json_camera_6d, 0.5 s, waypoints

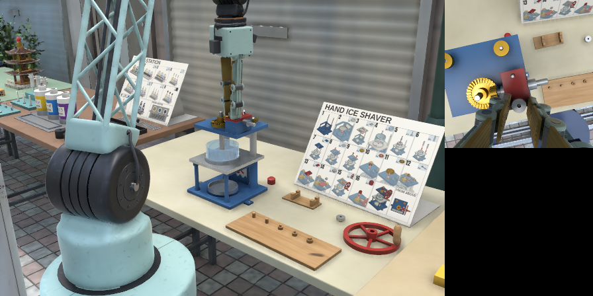R 30 -117 1402, 3 94 34, 44 29 -85, 32. Base. Camera 686, -3 -94 -35
{"arm": {"position": [0.030, -0.117, 1.402], "rotation": [0.898, -0.174, 0.405, 0.440, 0.295, -0.848], "gripper": 0.032}, "base": [0.000, 0.000, 0.000]}

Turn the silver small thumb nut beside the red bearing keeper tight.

{"arm": {"position": [0.030, -0.117, 1.401], "rotation": [0.605, -0.290, 0.741, 0.796, 0.185, -0.577], "gripper": 0.014}, "base": [0.000, 0.000, 0.000]}
